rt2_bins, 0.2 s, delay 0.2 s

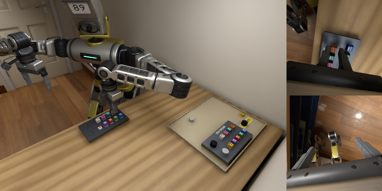R 306 -175 138, 0 0 -100, 0 -100 0, 110. L 265 187 50, -2 0 -100, 51 86 -1, 24. Base. Camera 775 509 563, -76 -26 -59, -32 95 0

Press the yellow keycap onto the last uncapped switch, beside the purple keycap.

0 128 128 128 128 128 128 0 128 160 130 128 127 183 200 128 128 128
